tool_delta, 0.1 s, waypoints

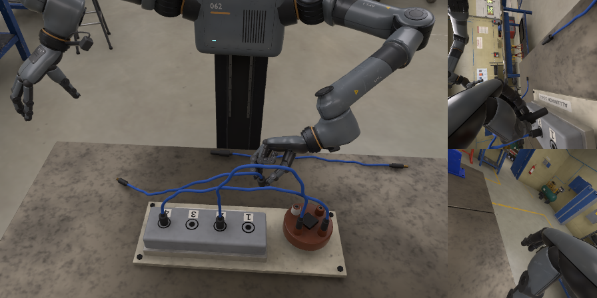R -411 528 683, -1 100 1, -78 0 -62, 96, tips 17 -13 122, 29 106 123, 6 107 125, -18 107 121. L 97 691 593, -50 65 -57, 78 4 -63, 12, tips 16 -31 123, 25 -59 124, 6 -60 125, -14 -43 56. Base. Camera 856, 0 71 71, 100 0 0

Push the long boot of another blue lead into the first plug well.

R500500500 L479517511486479492488t505462482i499517493m500522488r500501501 B500500500
